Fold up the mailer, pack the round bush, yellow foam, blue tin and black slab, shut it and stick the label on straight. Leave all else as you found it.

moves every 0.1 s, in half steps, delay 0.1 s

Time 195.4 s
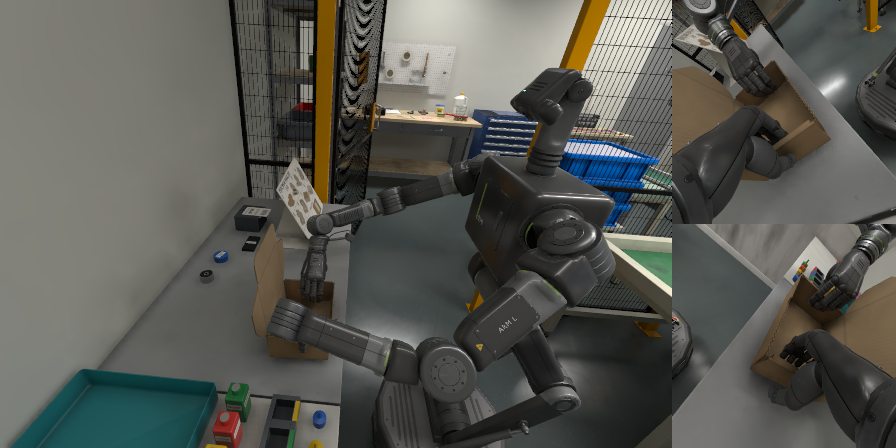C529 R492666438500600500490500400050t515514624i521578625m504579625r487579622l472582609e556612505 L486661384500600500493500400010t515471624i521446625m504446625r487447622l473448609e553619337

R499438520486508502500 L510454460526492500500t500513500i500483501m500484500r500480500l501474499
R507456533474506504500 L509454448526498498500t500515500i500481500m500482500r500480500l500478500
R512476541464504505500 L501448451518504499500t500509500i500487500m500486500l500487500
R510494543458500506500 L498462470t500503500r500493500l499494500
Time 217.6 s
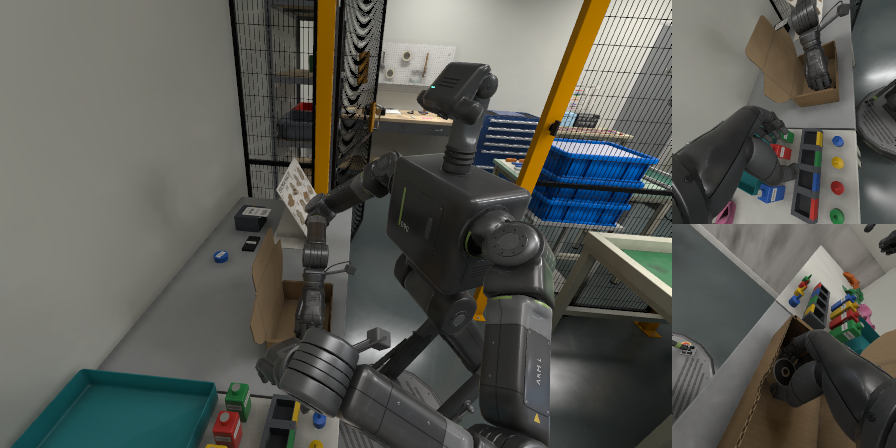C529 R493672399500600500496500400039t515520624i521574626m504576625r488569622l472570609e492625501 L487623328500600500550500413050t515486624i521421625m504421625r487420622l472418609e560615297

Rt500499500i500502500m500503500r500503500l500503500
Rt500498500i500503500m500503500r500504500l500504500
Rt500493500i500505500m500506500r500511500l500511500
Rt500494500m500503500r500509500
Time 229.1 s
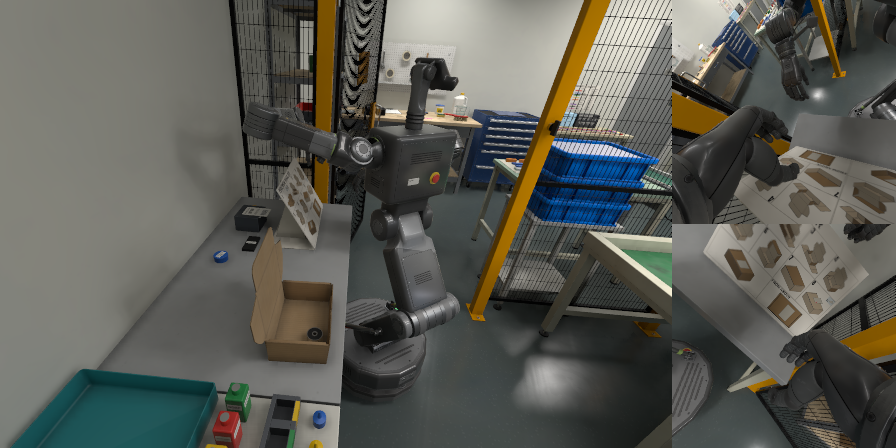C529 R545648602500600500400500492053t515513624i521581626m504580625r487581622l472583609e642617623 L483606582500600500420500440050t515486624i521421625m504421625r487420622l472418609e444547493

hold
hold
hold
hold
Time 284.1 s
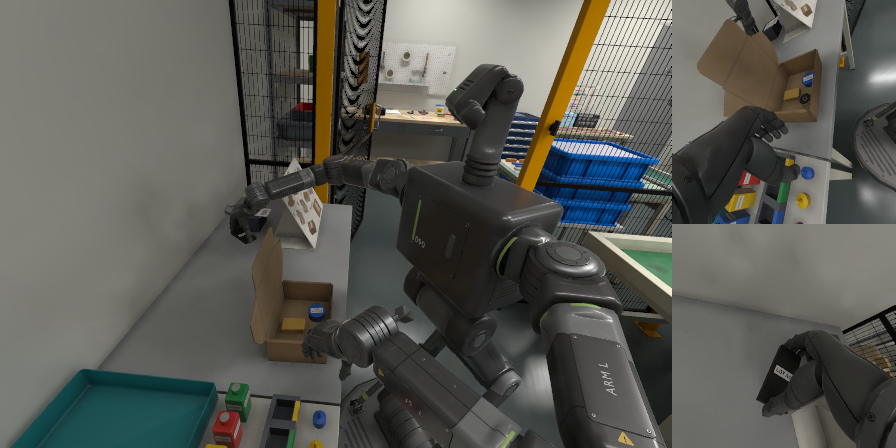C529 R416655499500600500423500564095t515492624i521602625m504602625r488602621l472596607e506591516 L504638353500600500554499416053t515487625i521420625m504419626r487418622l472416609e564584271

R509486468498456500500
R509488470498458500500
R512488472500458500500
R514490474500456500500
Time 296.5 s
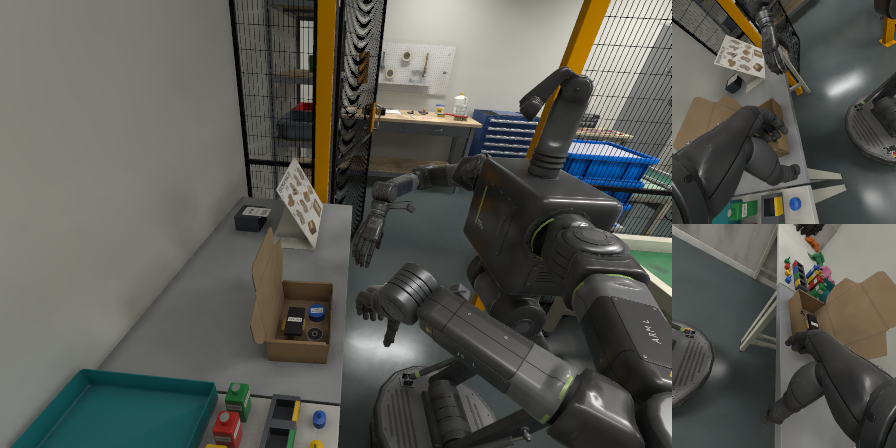C529 R538648463500600500454500411096t515484621i521609623m504609624r487610620l472607600e598604544 L530624363500600500513500401053t515487625i521420625m504419626r487418622l472416609e583576283

hold
hold
hold
Lt500501500i500498500m500499499
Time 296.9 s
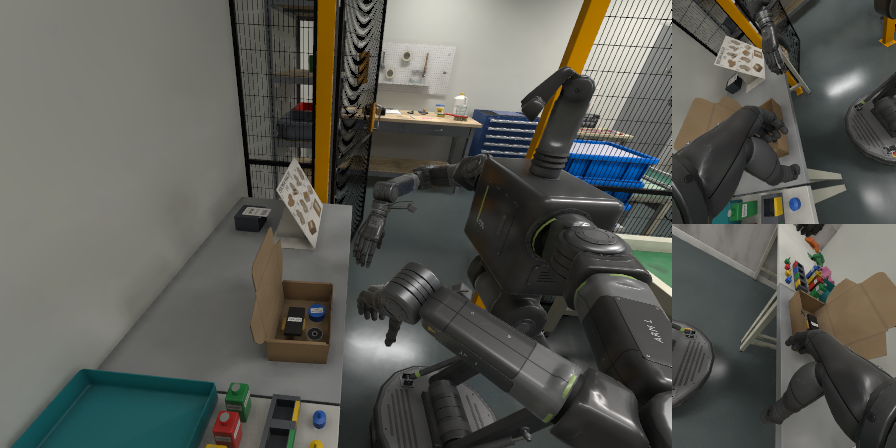C529 R538648463500600500454500411096t515484621i521609623m504609624r487610620l472607600e598604544 L530624363500600500513500401053t515487625i521420625m504419626r487418622l472416609e583576283

Lt500507501i500491501m500495500r500498500
Lt500516501i500486501m500486501r500491501l500496499
Lt500521499i500480499m500479501r500483501l500491498
Lt500518497m500480499r500479499l500483495
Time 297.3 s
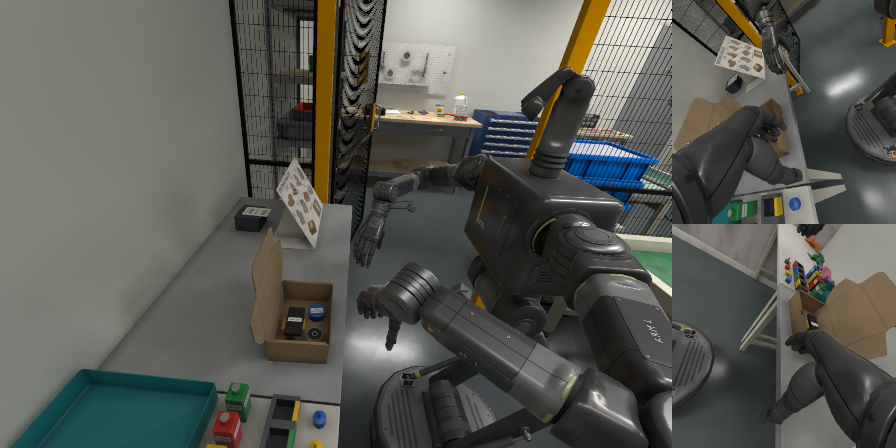C529 R538648463500600500454500411096t515484621i521609623m504609624r487610620l472607600e598604544 L530624363500600500513500401082t515502626i521405626m504406627r487409623l472412608e583576283

Li500490498r500484498
Ll500492496
Ll500495497
hold
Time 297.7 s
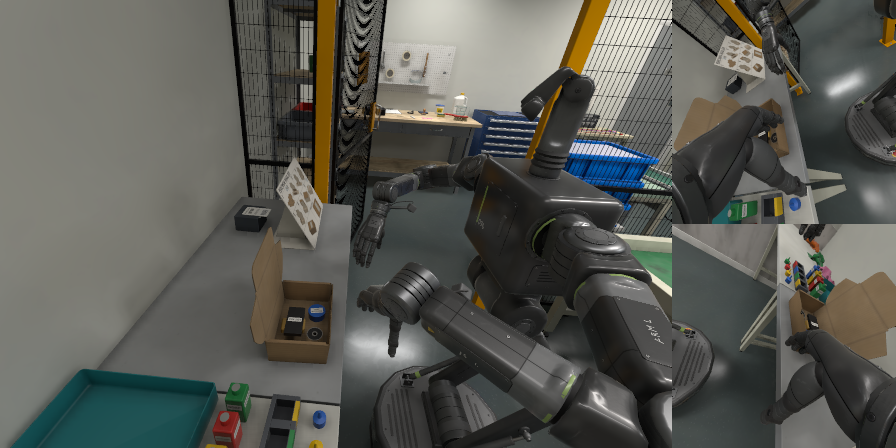C529 R538648463500600500454500411096t515484621i521609623m504609624r487610620l472607600e598604544 L530624363500600500513500401096t515512623i521395624m504394625r487394621l472400604e583576283

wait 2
Rt500501500
Rt500502501i500498501m500499501r500499500l500499501
Rt500503501m500498501r500498501
Rt500503501i500497501m500497501r500498501l500498502
Rt500502501r500498501
Ri500499501l501497502
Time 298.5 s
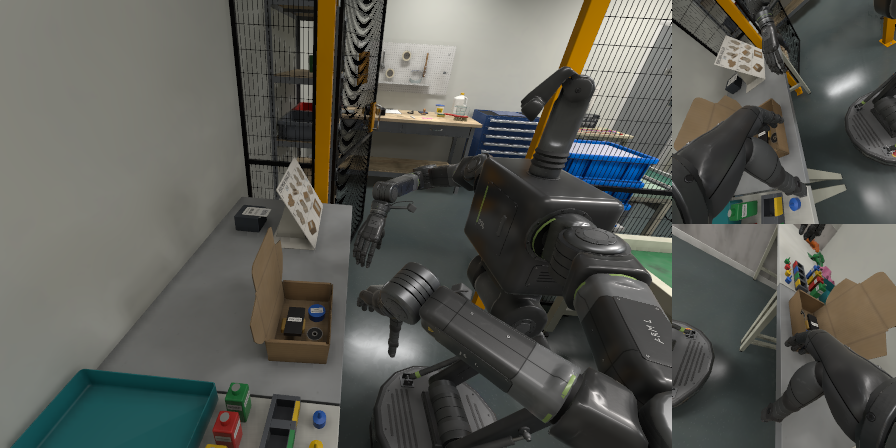C529 R538648463500600500454500411096t515488622i521606624m504607625r487608621l471606601e598604544 L530624363500600500513500401096t515512623i521394624m504394625r487393621l473398603e583576283

Rl501499501
hold
hold
hold
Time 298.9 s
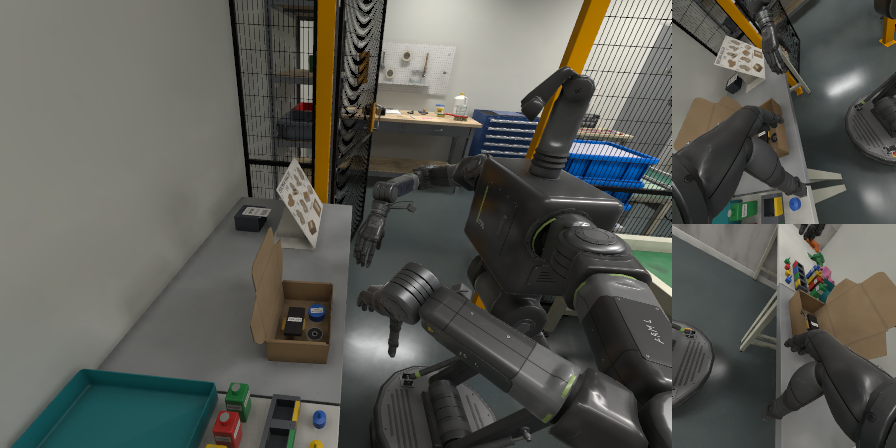C529 R538648463500600500454500411096t515488623i521606624m504606625r487607621l473604603e598604544 L530624363500600500513500401096t515512623i521394624m504394625r487393621l472397603e583576283

hold
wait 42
R474482479499516503500t500511501i500495501m500493500r500493500l500495503 L481504496502484499500t500489502i500505501m500506500r500506500l500505503
R446464457496532505500t500517501i500489501m500488500r500488500l500491505 L460508491503468498500t500483502i500511501m500512500r500512500l500509505
R430450439495542506500t500516501i500488500m500487500r500487500l500490505 L447512485504458495500t500484501i500512500m500513500r500513500l500510505
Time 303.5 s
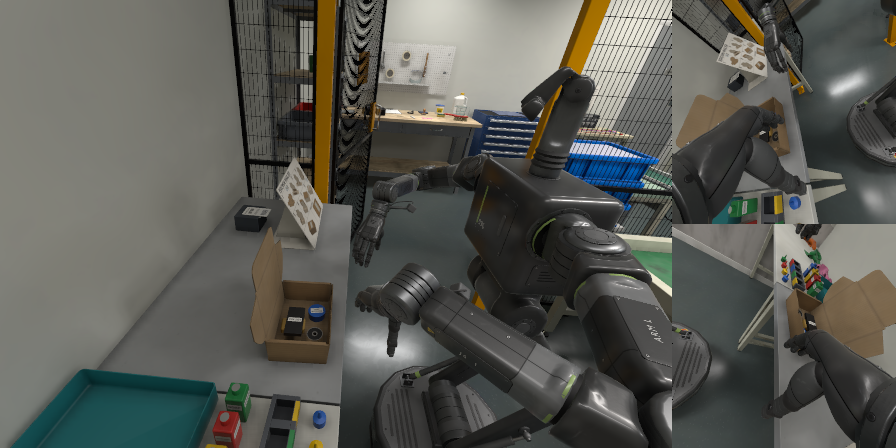C529 R535646461499600499449499414093t515494624i521602625m504602625r487603621l473601604e597605543 L528624363500600501519501402095t515507624i521398625m504397625r487397621l472400604e583576283

R428452440496542505500t499514500i500489500m500487500r500487500l500490504 L447514485505456494500t500488500i500511500m500513500r500513500l500510504
R428452440497542507500t499514500i500488500m500487500r500487500l500491502 L445512487505456497500t500496500i500510500m500511500r500506500l500508502
R429452442497542507500t500513500i500487500m500488500r500487500l500490501 L448512487505456497500t500496500i500506500m500505500r500506500l500505501
R432450442496542508500t500505500i500488500m500488500r500487500l500488500 L449510489505458497500t500498500i499500500m500500501r500504500
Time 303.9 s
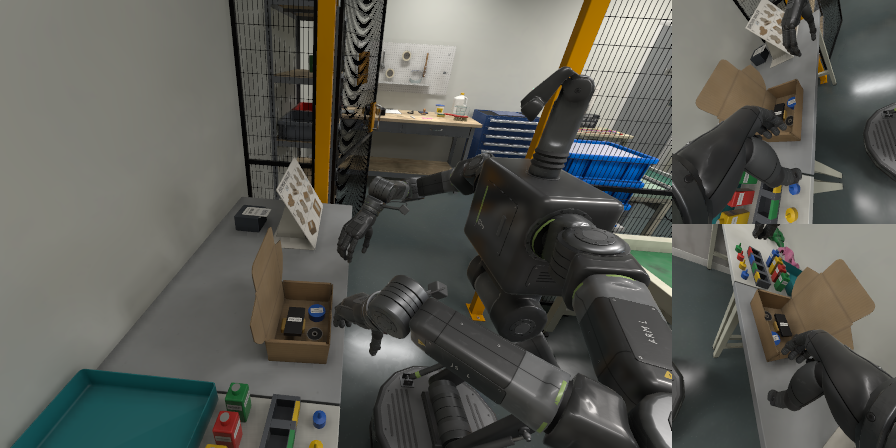C529 R519636448495600498425494434053t515515624i521583625m504583625r487583621l473585609e578615529 L516627360503600505550503413064t515493625i521414625m504414625r487411621l473415610e582577284

R432450442496542508500t500503500i500495500m500495500r500495500l500495500 L449512489504456495500t500492500i500501500m501500500
R432452442496542508500t500502500i500495500m500495500r500495500l500495500 L449512489502456496500t500499500i500502500m500502500l499495499
R432452442497542507500m500497500 L449512489503458498500t500495500i500505500r500501500l499497498
R432452442497542507500t501507500i500495500 L452512489505458497500t500503500i500501500
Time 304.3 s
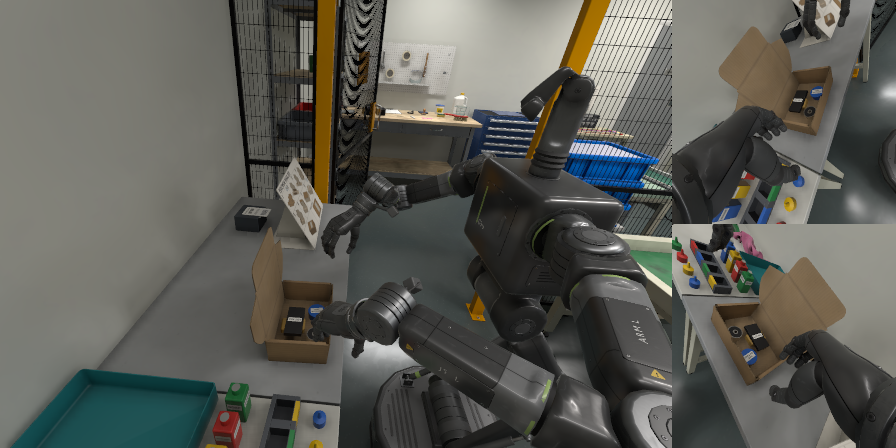C529 R507628438490599497411490455043t515518624i521577625m504577625r487576621l473578609e567617516 L507629358505600508571502429059t515488625i521415625m504414625r487414621l473415610e580578285

R432452442496542508500t500501500i500499500 L451510488505458497500m500501500l500501500e481500511
R432452442496542508500t500507499i500496500m500498500 L451510488505456497500i500499500l500498499e479500512
R433450444497540507500t500498500i500501500m500499500 L449508489503456498500e476498511
R430444446499534498500i500501500e435442411 L450512490502456496500l499495498
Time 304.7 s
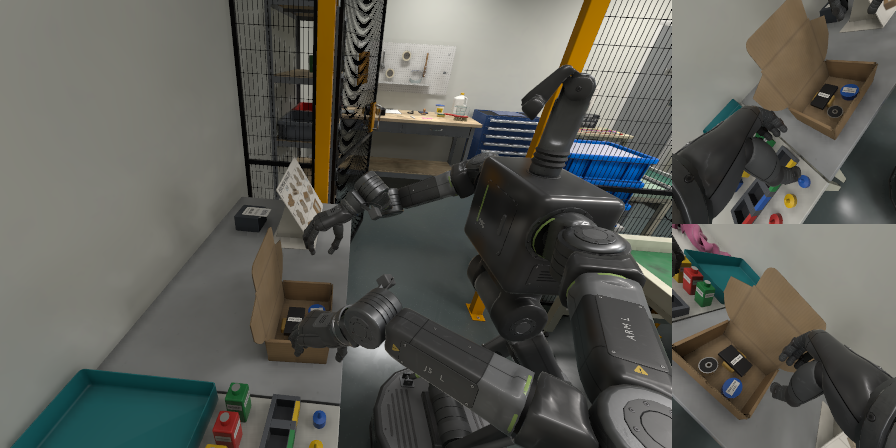C529 R493619427485599498403485482035t515523624i521573625m504574625r487575621l473577609e553614498 L497632356504599513588502452060t515490625i521416625m504415625r487415621l474418611e576578287

R425434450499528491500m500501500e433402427 L450510490502458496500
R418418457500520486500e440372432 L450508490505458497500
R418422461499514481500e453382420 L448512492505460497500
R414432466499510481500 L430510499509472496500
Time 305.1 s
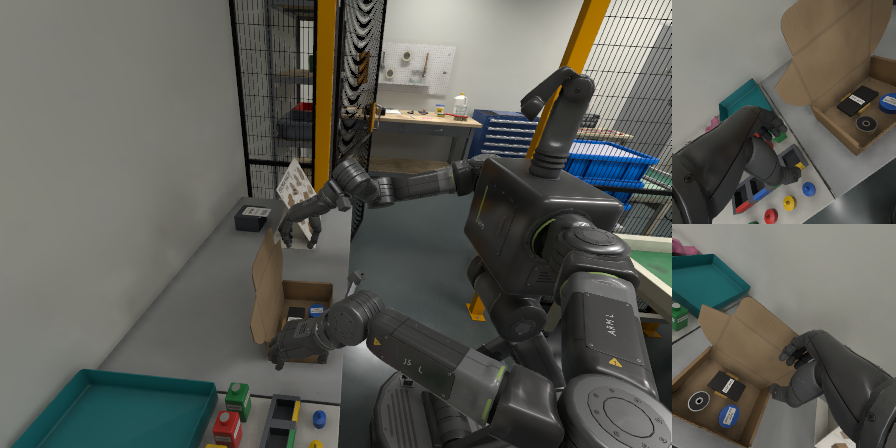C529 R476604416494600500400494501039t515520624i521574625m504574625r487575621l473577609e539592478 L485635353503598517598500482060t515491625i521416625m504415625r487415621l473417611e569579291

R413448467499506481500 L409508508513488498500
R413474475500502486500e493408418 L399510518519498499500
R419496480499500491500e499414423 L399514525523500499500
R441518492499500496500e507442449 L424514523521500498500
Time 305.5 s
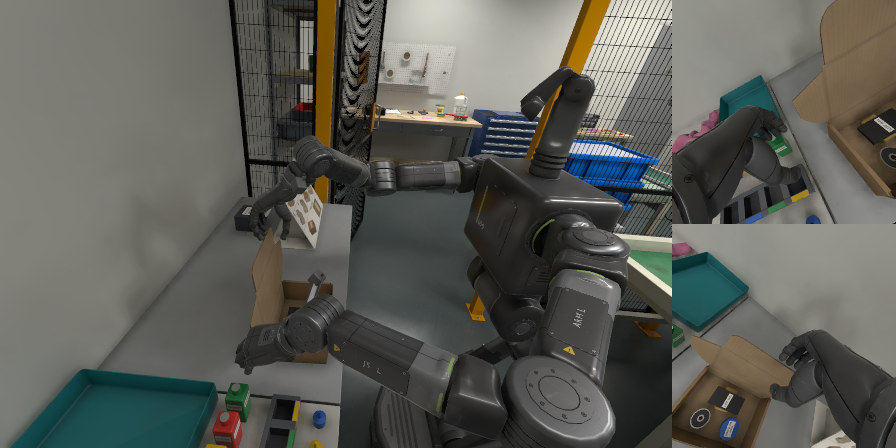C529 R462598410505600501400505504039t515520624i521574625m504575625r487575621l473577609e536578464 L469637355504596527599499487060t515491625i521416625m504415625r487415621l473417611e560582298

R473538499e504484481 L460504515513500501500
R496554505e499512513
R506558505e497524521
R507544503498500501500e498518511 L504496502
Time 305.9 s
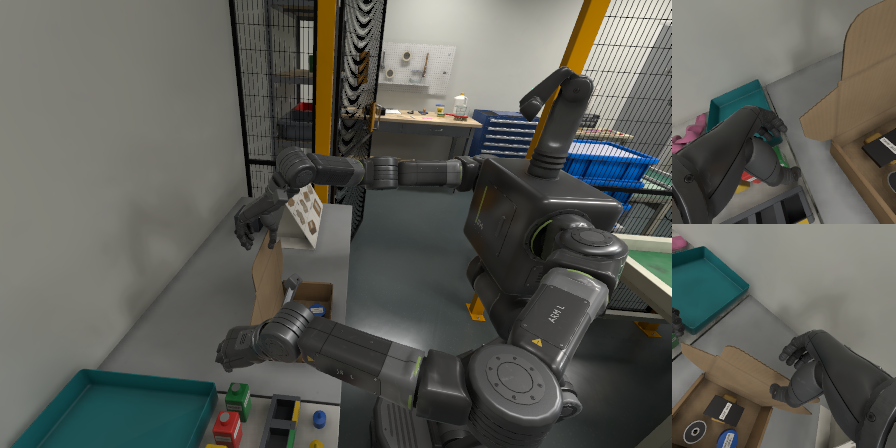C529 R456607410506600501400506504039t515520624i521574625m504575625r487575621l473577609e536573461 L461639358505594534599500487060t515491625i521416625m504415625r487415621l473417611e554585305

R504524502e501510504
hold
hold
hold
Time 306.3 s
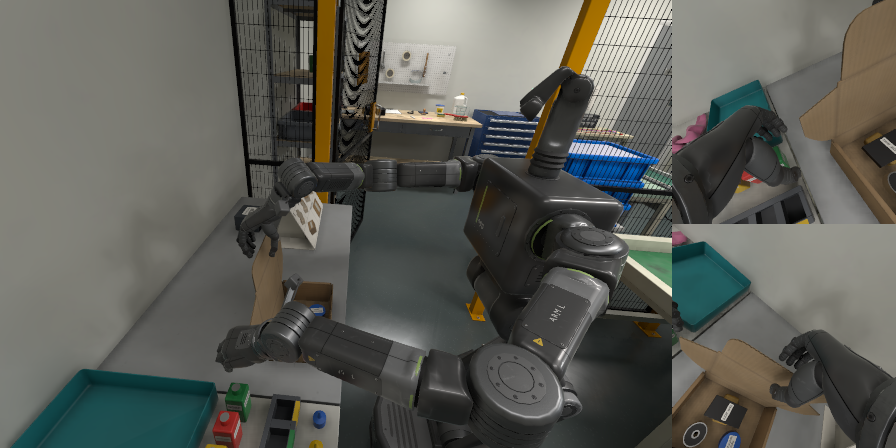C529 R456610409506600500400506504039t515520624i521574625m504575625r487575621l473577609e536574462 L461639358504594534599500487060t515491625i521416625m504415625r487415621l473417611e554585305

R504496502
hold
R504496502 L504496502
R505494504 L504494502
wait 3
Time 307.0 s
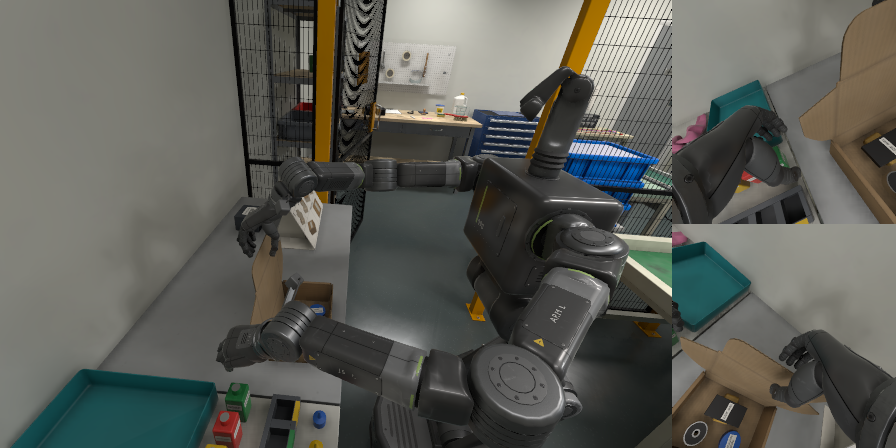C529 R457610410506600500400506504039t515520624i521574625m504575625r487575621l473577609e536574462 L461638358504594534599500487060t515491625i521416625m504415625r487415621l473417611e554585304

Rt500501500i500498500m500499500r500499500l500499500 L503502508
R502498503499500498500t500505500i500495500m500496500r500495500l500495500 L503506512
R503498505e498488497 L506510515
R503498505499500496500t500504500i500495500m500496500r500495500l500495500e501484494 L506510515
Rt500504500i500495500m500496500r500496500l500495500e500484493 L507508517
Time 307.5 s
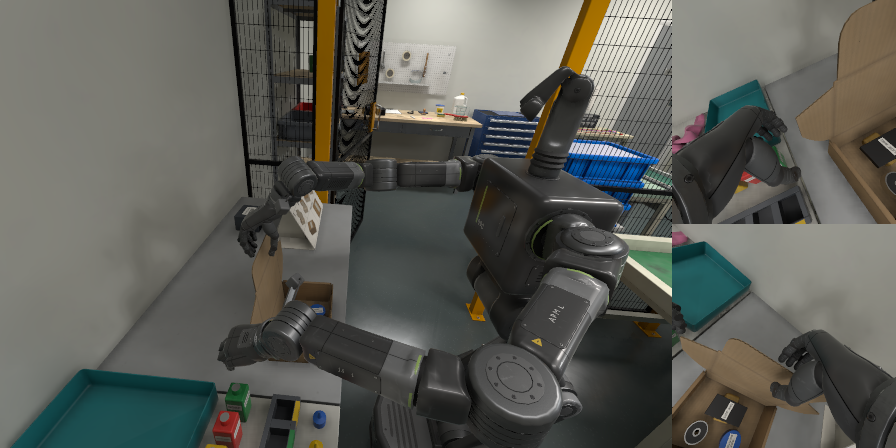C529 R457610410507600500400507504032t515523624i521570625m504571625r487571621l472573609e536574462 L462640359504594534599500487060t515491625i521416625m504415625r487415621l473417611e554585305

Ri500495500m500496500r500496500l500495500 L507506517
R504496502501500497500t500504500i500495500m500496500r500496500l500495500e503486493 L506502515
Rt500504500i500495500m500496500r500496500l500495500e502488492 L506504515
R502496503499500496500t499504500i500495500m500496500r500496500l500495500 L504502517
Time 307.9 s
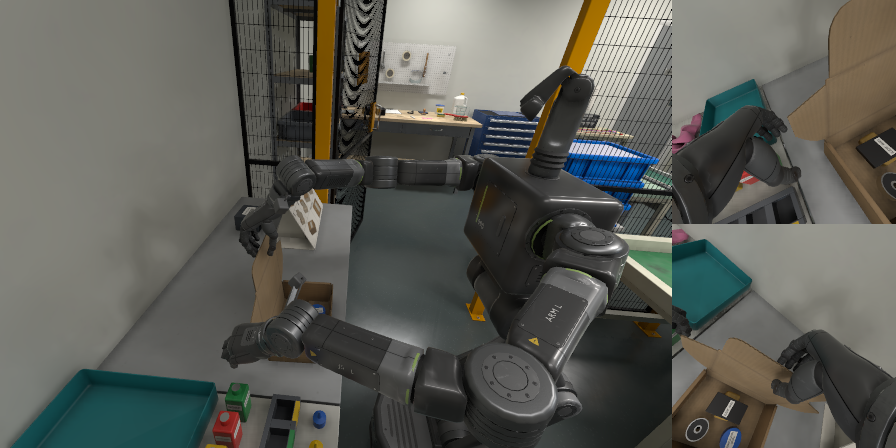C529 R457610410509600500401509504022t516528624i521564625m504566625r487565621l472566609e536570461 L462642362504594534599500487060t515491625i521416625m504415625r487415621l473417611e553586306

R504498502t499504500i500495500m500496500r500496500l500495500e500492490 L504502517
Rt500504500i500495500m500495500r500496500l500495500e499486496 L506504515
R503498505499500498500t500504500i500495500m500495500r500496500l500495500 L510504515
R503500505t500504500i500494500m500495500r500496500l500495500 L523502513
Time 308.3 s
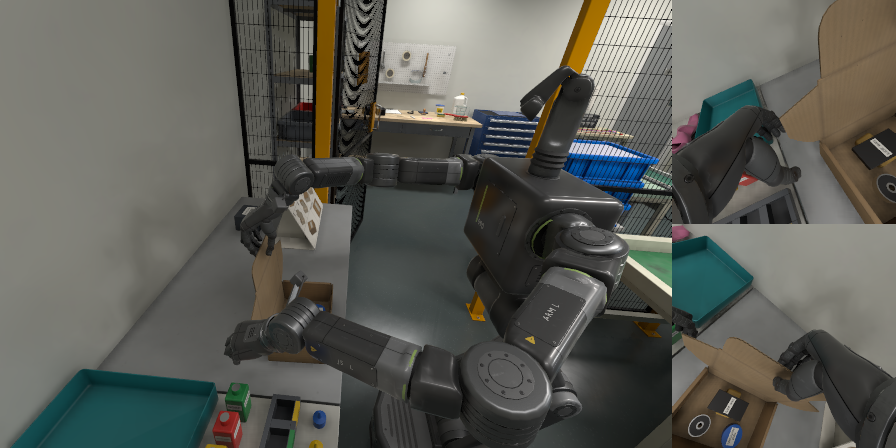C529 R457610410511599500401511504011t515533624i521558626m504561625r487560621l472560609e536569461 L463643365504594534599500487060t515491625i521416625m504415625r487415621l473417611e553587306

R504502502t500504500i500494500m500495500r500495500l500495500 L538496510
Rt500504500i500495500m500495500r500495500l500495500 L552498508
Rt500505500m500495500r500495500 L558500511
Rt500499500m500495500r500496500 L560502520501500504500
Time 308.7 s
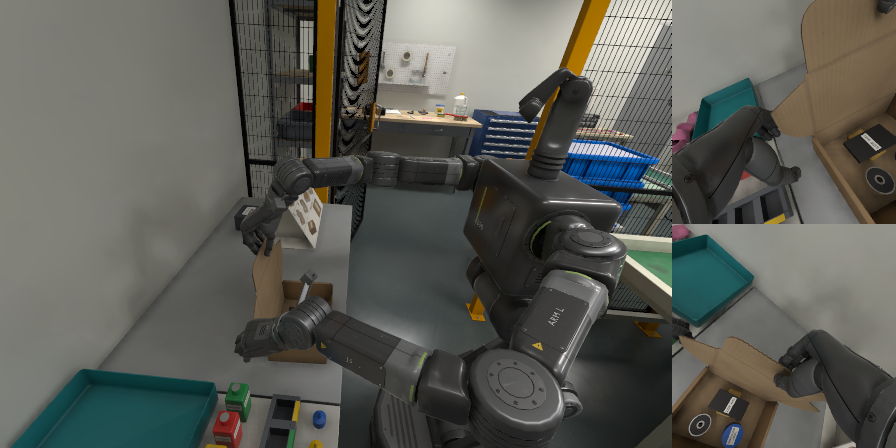C529 R457611410512599499401512504002t515536625i521552626m504555625r487555621l472554609e536569461 L470643367504594534599500488061t515491625i521414625m504415625r487415621l473417611e557587301

Rt501513496i499491497m500498499r500493500l501496500 L556504530500500510500i501502500
Rt503526489i499485494m501496497l501498499 L550506538496502522500
Rt506537482i498482491m501494496r501494497l502497499 L542508544492502532500i501503500
Rt507537481i498486492r502492496l502496498 L533510548487500538500
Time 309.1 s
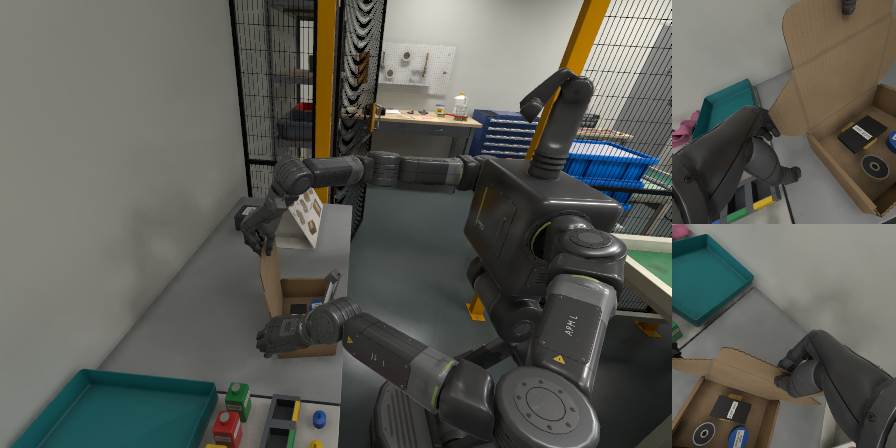C529 R457611411512599500401512504000t513535625i523546624m504550624r486551623l471553610e536569461 L479644371494594533599510488061t515491625i521415625m504415625r487415621l473417611e563590297

Rt507538481i496485492m500494497l502497499 L525510548485498539500
Ri497484492r502493497 L518510551484496540500
Rt507537482 L510512551484494540500e495558532
Ri498483492 L503510554485492539500
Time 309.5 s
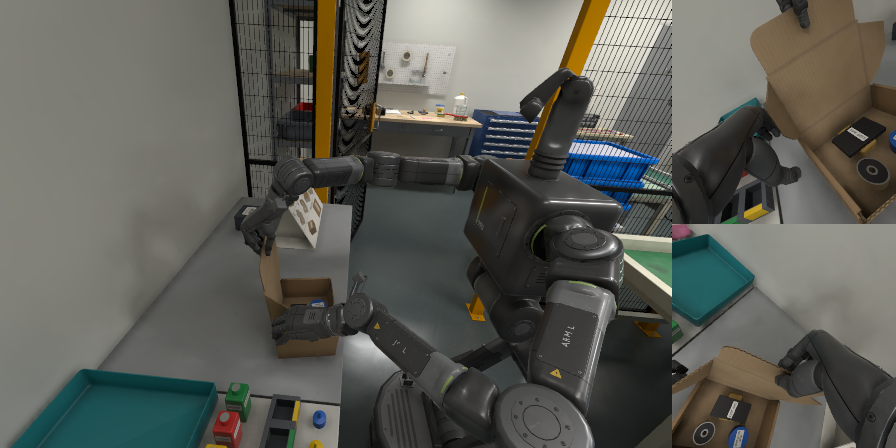C529 R457611410512599500401512503000t513536625i520547624m504550624r487552622l471554610e536569461 L483646378473593525594531488060t515491625i521417625m504415625r487415621l473416611e564597299

L496512551486492541500i501499501
L489512551486490541500
L484512547488490539500i501498500
L474508547491492533500i501497500
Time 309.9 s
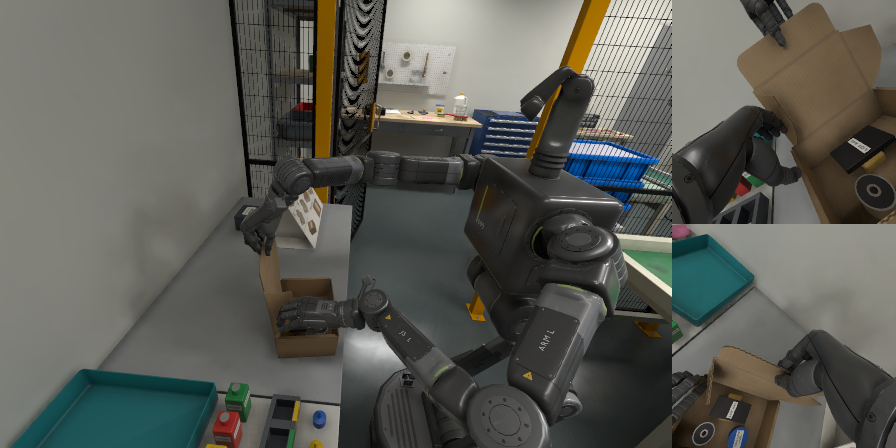C529 R457611411512599499401512503000t513536625i522547625m504550624r487552622l471553610e536569461 L481648386448584514584553490059t515491625i520418626m504415625r487415621l473416611e563609307

L463506545494496523500e477532555
L451502538497498514500i501495500e470514549
L453500527
L487496509
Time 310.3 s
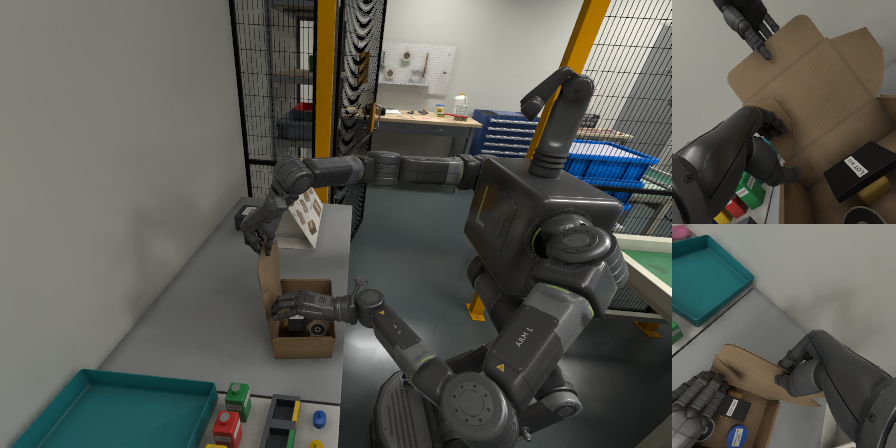C529 R457611410512599499401512504000t513537625i522547625m504550624r488551622l472552609e536569461 L474649394434575509574566491060t515491625i521416626m504416625r487415621l473416611e559616317

Rt507536482i497481490l500499500 L525494495
L553494486
L558492482
L561484480498500494500e519486463
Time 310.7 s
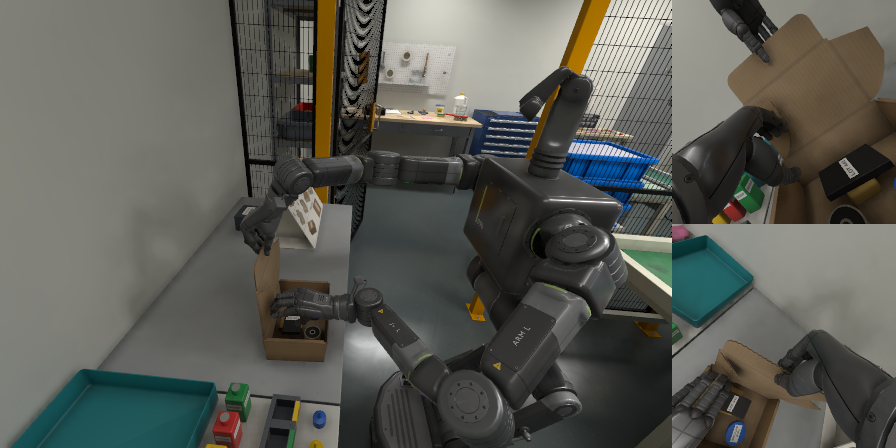C529 R457610410512599499401512504000t514537625i521549625m504550624r488550622l473550609e536568461 L476649394434574509574567491061t515491625i521415626m504416625r487415621l473416611e560617317

L562476477498500487500
L564468476498500482500
L559470477498500482500i500501500
L541478486498500487500
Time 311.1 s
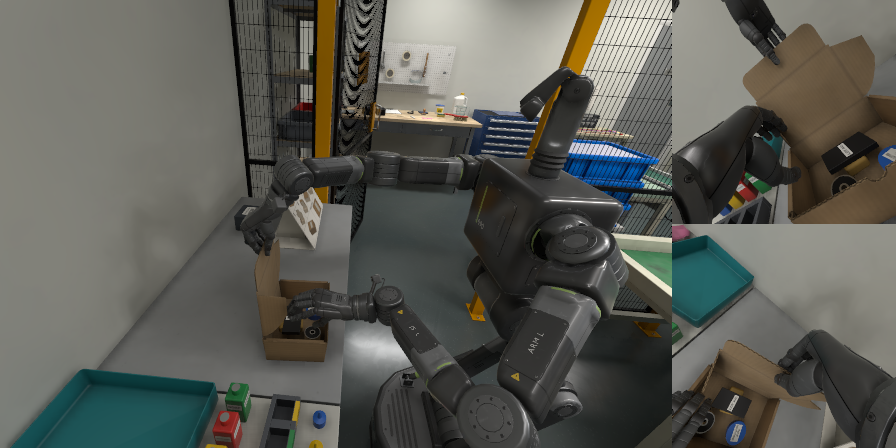C529 R457610410512599499401512504000t514537625i521549625m504550623r488550622l473550609e536569461 L488645390439579508578562490061t515491625i522414626m504416625r487415621l473416611e564614309

L520490494i500502500
L506498501499500498500
hold
hold
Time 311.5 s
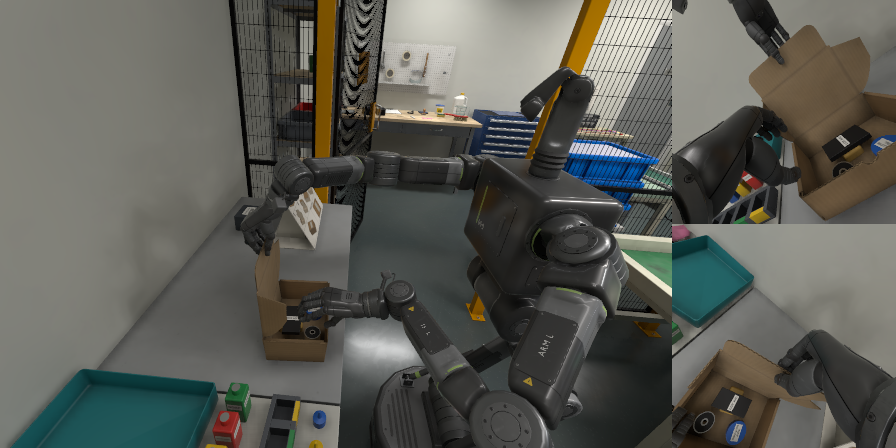C529 R457611410512599499401512504000t514537625i521549625m504550623r488550622l473550609e536569461 L493643388443582508581557490060t515491625i521416626m504416625r487415621l473416611e565612306

hold
R504498502501500502500t503519493i499490496m500497499r500497499 Lt500495500i500505500m500505500r500505500l499498499
R507494503501498504500t500499500i500499500m500499500r500499500 Lt500490500i500510500l499504499
R509492503500496507500i500501500m500501500r500501500l500501500 L501496502t500495500i500505500m500505500r500505500l499505498
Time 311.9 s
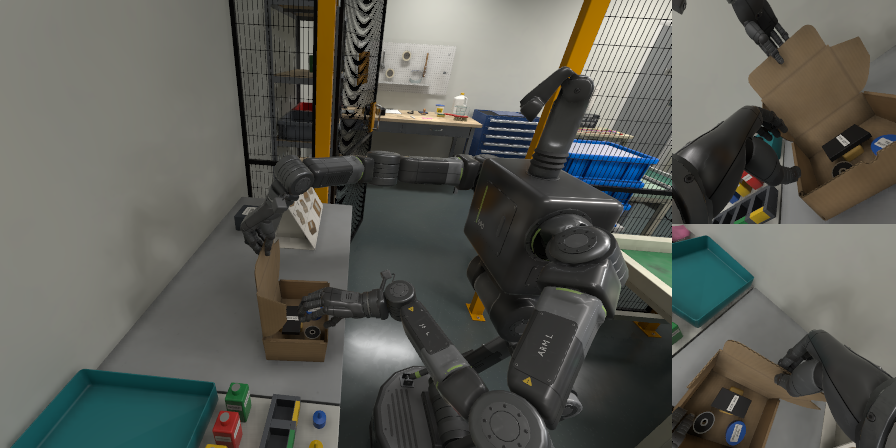C529 R457610410511599499401511504000t514537625i521549625m504550624r487550622l473550609e536569461 L493643388443582507581557490055t515489625i521418626m504418625r487418621l473417611e565612306

R509486503500496507500t500499500i500502500m500502500r500502500l500502500 Lt500496500i500505500m500505500r500505500
R505464504t500500499i500503500m500503499r500503500l500503500 Lt500497500m500505500r500505500l500499499
R500440507t500498500i500502500m500503500r500503500l500504500e503462493 Lt500492499i499506499m500501500l500501500
R500432514t501493500i500512500m500509501r500511500l499511500e505450497 Lt500499500i500501500m500502500
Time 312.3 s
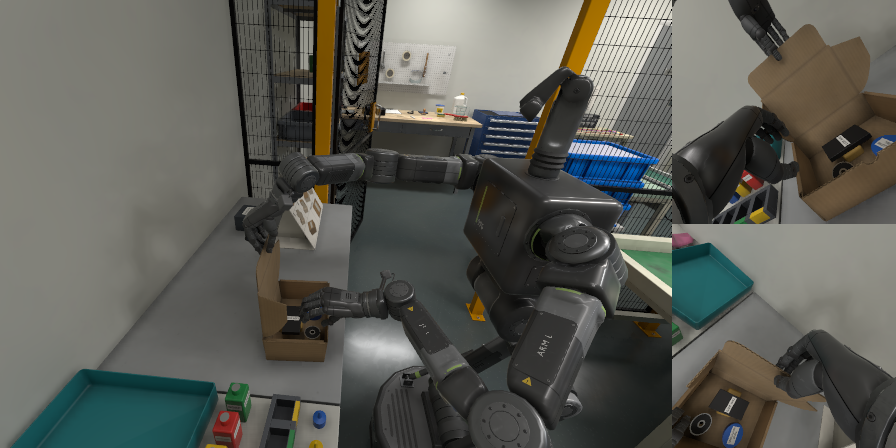C529 R458606410507600500400507502003t514534625i521552625m504552623r487552622l473552609e536568465 L493643388443582507581557490043t515482625i521425626m504424625r487424621l473421609e565612306

R501440530501500502500t501489500i500518501m500515502r500516500l499514500 L501492504499500498500t500495499i500503500m500502500
R505460564t501485500i500520500m500518501r500519500l499517501 L493460514499498484500t500502500i500498500m500502500e469472511
R509480598499500503500t501484500i500518500m500519501r500518500l500519500 L489426529497498471500i500499500e442448525
R512502618495500503500t500484499i500516499m500517500r500517499l500520500 L485402539496498462500
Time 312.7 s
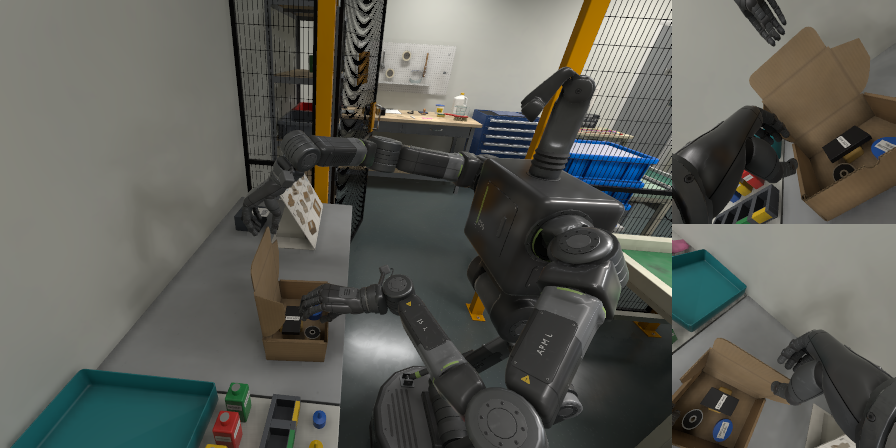C529 R458596418507600500400506502034t515521625i521571626m504569625r487571622l472569610e537561469 L492639389448585507585552490038t515479624i521427625m504426625r487425621l473423609e563610307

R516516620493498504500t500490500m500512500l501514499 L488402539494498458500
R519526613489496505500t500495500 L489398537495498457500
R518532609489494505500r500502500 L485400535495498457500
R517540607486494505500 L466404540497496463500e434426574
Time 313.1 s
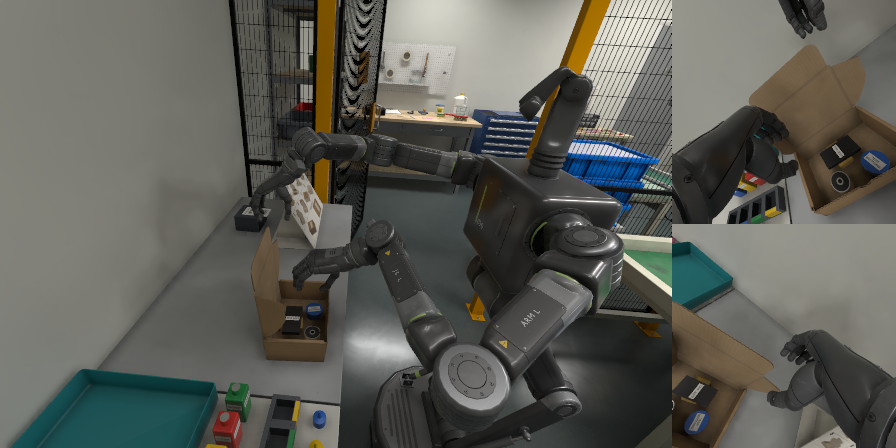C529 R460600440503600495400503500060t515509625i521584625m504584625r487584621l472586609e539565494 L490620396473596503596527490040t515481624i521426625m504426625r487425621l473423609e550598315

R516548602486494505500 L444412545496492469500
R515568589482494502500e544550583 L428416547498490475500
R513586573480494499500e543552567 L420418547499488477500
R511600555477494499500 L410436542500490478500
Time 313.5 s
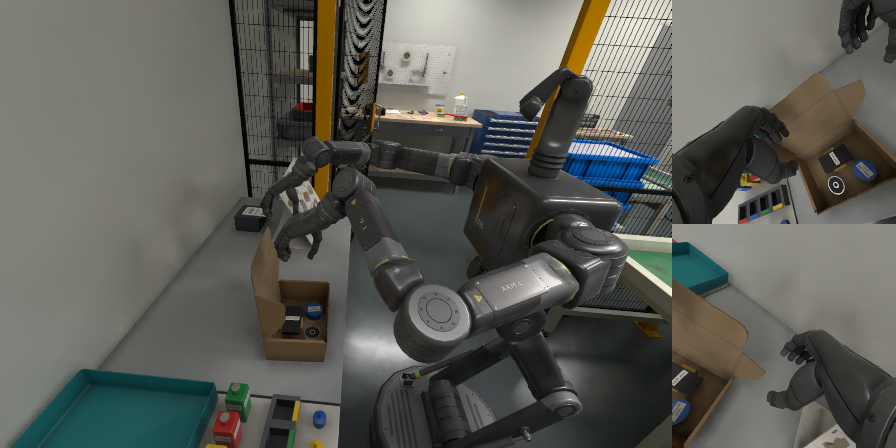C529 R463611459501599485400500496060t515509625i521584625m504584625r487585621l472587609e548574514 L479604404494600500600506495040t515481624i521426625m504426625r487425621l473423609e538584331

R510604539477496499500 L401458536500494483500
R507606517477498499500 L406488525499498488500
R503602498477500499500 L422510517500500493500
R502570489 L456534506
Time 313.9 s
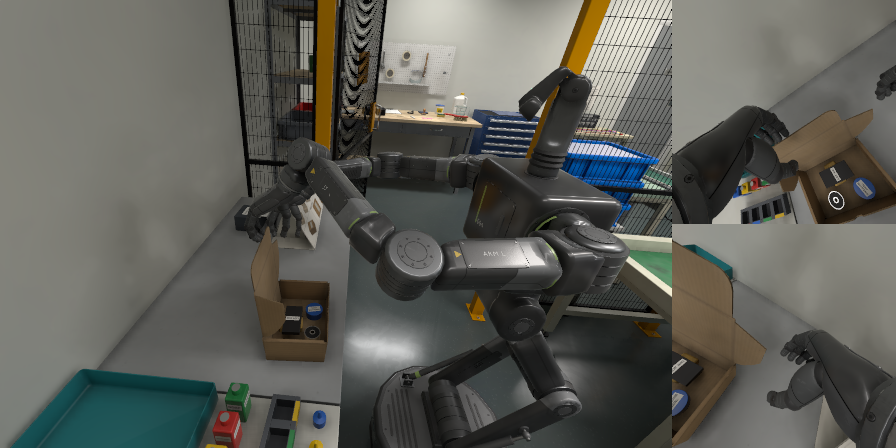C529 R464632465503595470400501493060t515509625i521584625m504584625r487585621l472587609e555586522 L462597412507600500600493498040t515481624i521426625m504426625r487425621l473423609e532573351

L483550497
L501558494
L505554494
R503498498500500500500 L505534497
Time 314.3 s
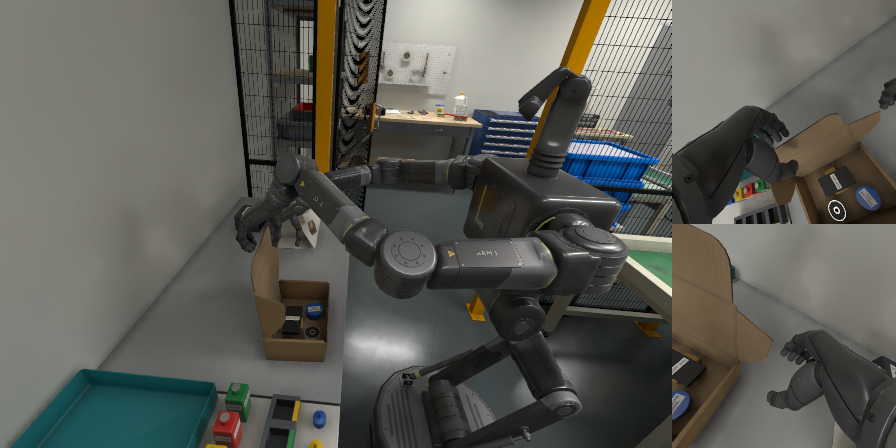C529 R464638464503594466400500493060t515509625i521584625m504584625r487585621l472587609e556591521 L458606412507600500600493498040t515481624i521426625m504426625r487425621l473423609e532576356

hold
L502500499
R502496499
hold
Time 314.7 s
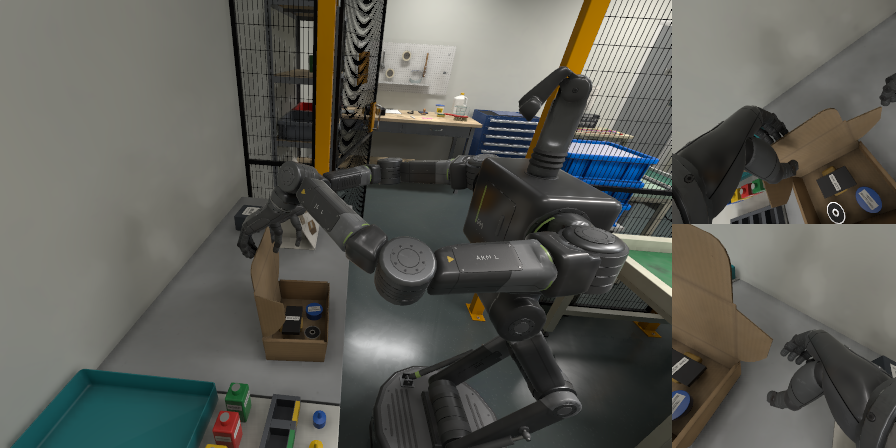C529 R464639464503594466400500493060t515509625i521584625m504584625r487585621l472587609e556591521 L458610412507600500600493498040t515481624i521426625m504426625r487425621l473423609e532579355

hold
L502498496
R501498494 L503498493
hold
R501498494 L503498493
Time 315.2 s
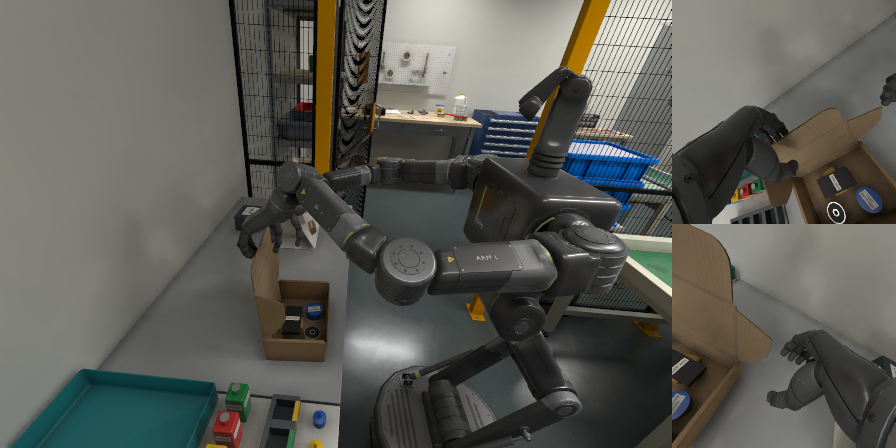C529 R464638463503594466400500493060t515509625i521584625m504584625r487585621l472587609e556591521 L458610412507600500600493498040t515481624i521426625m504426625r487425621l473423609e532579355

hold
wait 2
R500502493 L502498499t500497500i500504500m500504500r500504500l500504500
R498506489 L499498498t500496500i500505500m500505500r500505500l500505500
R495510486 Lt500496500i500505500m500505500r500505500l500505500
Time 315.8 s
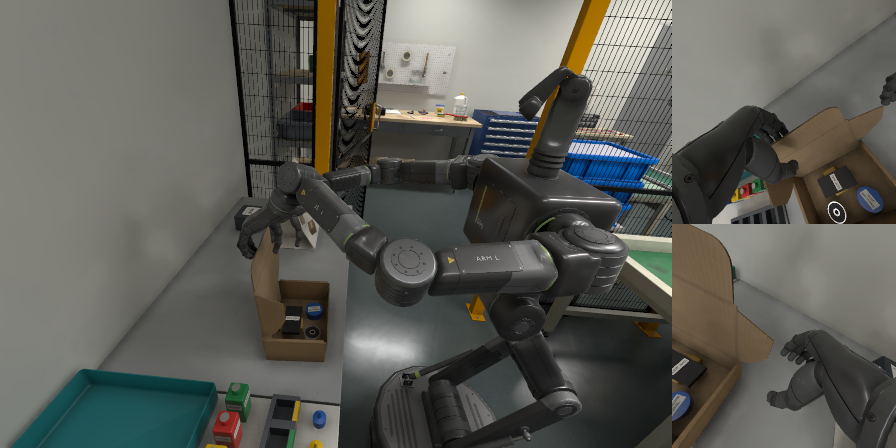C529 R464639463503594466400500493060t515509625i521584625m504584625r487585621l472587609e555592520 L458610412507600500600493498037t515479624i521428625m504428625r487427621l472425609e532579355

R495510489 L498498497t500496500i500505500m500505500r500505500l500505500
R498508487 L499498498t500496500i500505500m500505500r500505500l500505500
R502506484 L499496498i500505500m500505500r500505500l500505500
R505504482e497496495 L499496498t500496500i500505500m500505500r500505500l500505500
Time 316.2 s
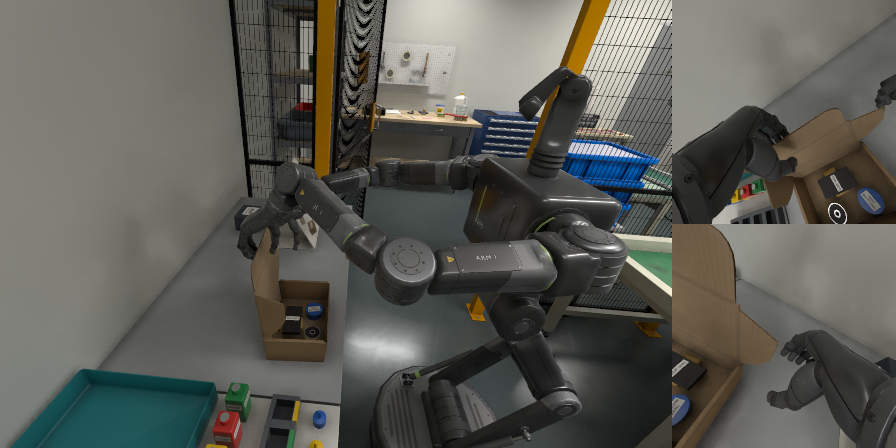C529 R462641461503594466400500493060t515509625i521584625m504584625r487585621l472587609e554593518 L457610412507600500600493498025t516475624i521434625m504434625r487433621l472431609e532579355

R506504484 L498498497t499496500i500505500m500505500r500505500l500505500
R504502485 Lt499496500i500505500m500505500r500505500l500505500
R503502483 L499498498t500496500i500505500m500505500r500505500l500505500
R505502482 L499498498t500496500i500505500m500505500r500505500l500505500
